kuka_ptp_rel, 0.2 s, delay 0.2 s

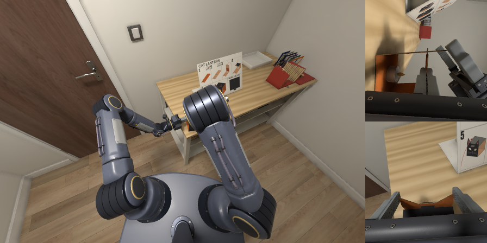R joints -53 63 -48 104 141 20 57, 600 -17 127, 71 22 -67, 29 -96 0, 102. L joints 22 71 14 101 102 58 84, 539 8 85, 52 -86 0, -1 0 100, 1. Torso joints 516. Base. Camera 45 8 739, 57 5 -82, 9 -100 0

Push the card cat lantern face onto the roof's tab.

R: PTP_REL {A1 -0.59, A2 -0.12, A3 -0.48, A4 0.97, A5 0.42, A6 0.55, A7 -0.25}
R: GRIP(99.8)
L: PTP_REL {A1 0.07, A2 -0.06, A3 0.02, A4 0.32, A5 0.11, A6 0.05, A7 -0.29}
L: GRIP(0.2)
